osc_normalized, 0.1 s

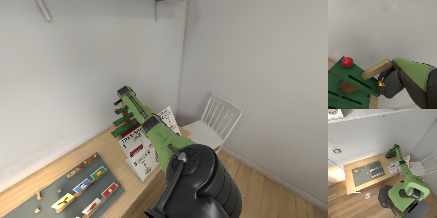R 669 -545 259, 1 -35 -94, 90 -41 16, 12, tips 15 33 123, 24 62 125, 6 60 126, -11 43 56. Base. Head -60 39. Camera 92 -74 757, 39 -68 -63, -87 -50 0

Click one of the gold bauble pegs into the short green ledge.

[0.000, 0.000, 0.000, 0.000, 0.000, 0.000, 1.00, 0.000, -0.045, 0.019, 0.005, 0.020, 0.007, 0.002, 0.025, 0.012, 0.000, 0.000, 0.000, 0.000, 0.000, 0.000, 0.000, 0.000]
